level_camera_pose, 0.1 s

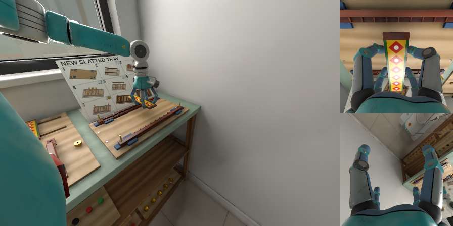R 291 -63 144, 0 100 0, -74 0 67, 126, tips 0 -73 123, 72 0 123, 0 72 123, -72 0 123. L -117 240 479, -1 100 -1, 6 -1 -100, 60, tips 0 37 123, 37 0 122, 0 -37 123, -37 0 123. Base. Head 42 32. Camera 331, 0 53 85, 100 0 0
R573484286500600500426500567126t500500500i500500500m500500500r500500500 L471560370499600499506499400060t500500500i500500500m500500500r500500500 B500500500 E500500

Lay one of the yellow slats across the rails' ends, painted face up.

L483561379499600500506500400045t500492498i487496497m496518495r517497495
